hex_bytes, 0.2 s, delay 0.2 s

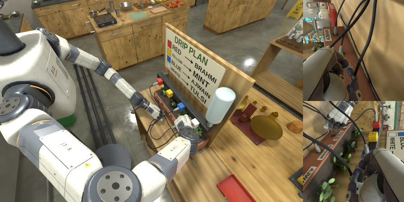R 148 645 353, 55 77 32, -50 -1 87, 3, tips 18 34 106, 18 58 108, 7 45 62, -10 44 55, -22 42 51. L 30 839 560, 66 68 31, -43 1 90, 3, tips 18 -34 106, 18 -58 109, 7 -45 62, -10 -42 56, -22 -42 51. Base. Camera 885, -4 77 64, 100 5 0

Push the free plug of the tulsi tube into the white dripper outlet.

7D17F5828800800800FFF8008008008008008008008008008008008008008008007C47F8811800800800FFF800800800800800800800800800800800800800800800800800800
